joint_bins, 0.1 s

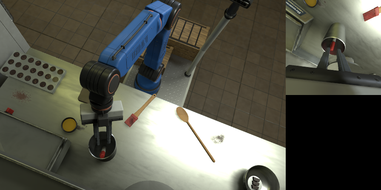R joints 8 0 77 13 79 -40, 897 -99 184, 44 16 -89, -51 85 -10, 27. Camera 996 13 957, -38 -5 -92, -36 93 10

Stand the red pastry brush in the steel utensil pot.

126 119 140 126 116 106 53
